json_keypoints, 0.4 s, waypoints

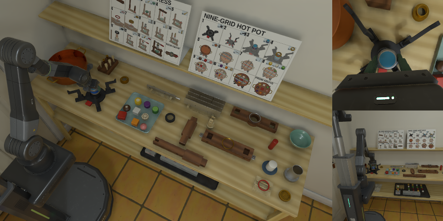R 553 5 83, 33 9 -94, 27 -96 0, 55. Base. Camera -99 -805 1336, 48 24 -85, 45 -89 0
{"arm": {"points": [514.0, -6.1, 195.5, 543.3, 40.5, 82.5, 563.6, -31.3, 82.8]}, "base": [0.0, 0.0, 0.000]}

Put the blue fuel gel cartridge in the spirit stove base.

{"arm": {"points": [513.9, 3.5, 169.6, 543.9, 46.7, 57.0, 562.4, -15.6, 56.8]}, "base": [0.0, -0.2, 0.000]}
